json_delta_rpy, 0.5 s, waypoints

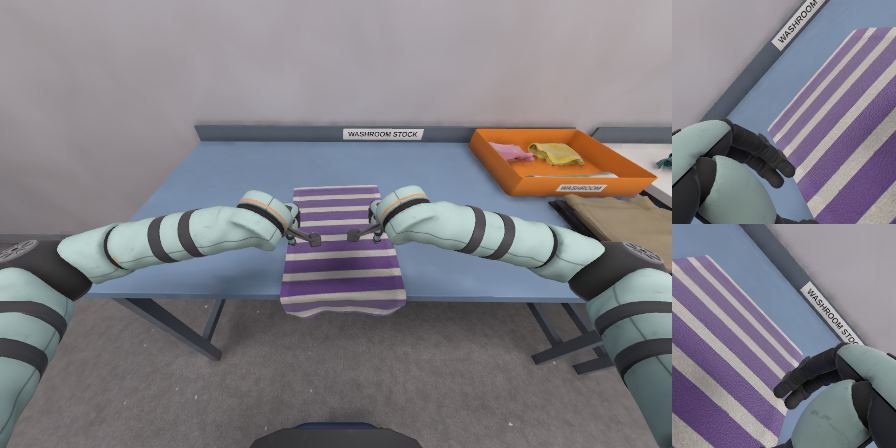R 548 -91 901, 13 0 -99, 99 0 13, 44, tips 13 11 104, 18 68 106, 4 68 106. L 538 97 901, 14 0 -99, -99 0 -14, 38, tips 13 -14 104, 17 -64 105, 3 -65 105. Base. Head 0 34. Camera 191 0 1295, 69 0 -73, 0 -100 0

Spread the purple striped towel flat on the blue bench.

{"right": {"position": {"x": -0.8, "y": 0.1, "z": 0.8}, "rotation": {"roll": 0.0, "pitch": -0.1, "yaw": 0.0}, "thumb": {"thumb_x": 0.1, "thumb_y": -0.8, "thumb_z": 0.1}, "index": {"index_x": 0.1, "index_y": 0.8, "index_z": -0.1}}, "left": {"position": {"x": -0.8, "y": 0.3, "z": 0.7}, "rotation": {"roll": 0.0, "pitch": -0.1, "yaw": 0.0}, "middle": {"middle_x": 0.1, "middle_y": -0.2, "middle_z": 0.1}}, "base": {"forward": 115.5, "left": -4.2, "turn_left": 0.4}, "head": {"pan": 0.0, "tilt": -0.1}}
